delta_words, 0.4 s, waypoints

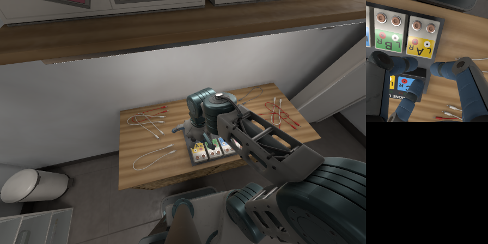R 57 534 221, 1 100 0, -94 1 34, 120, tips 0 -33 157, 20 0 158, 0 107 151, -20 0 158. Base. Head 78 60. Camera 699, 0 87 50, 100 0 0

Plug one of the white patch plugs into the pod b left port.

R left 92 down 36 near 17 ccw 30 close 1t500500501i500500500m500499500r500500500 B500500500
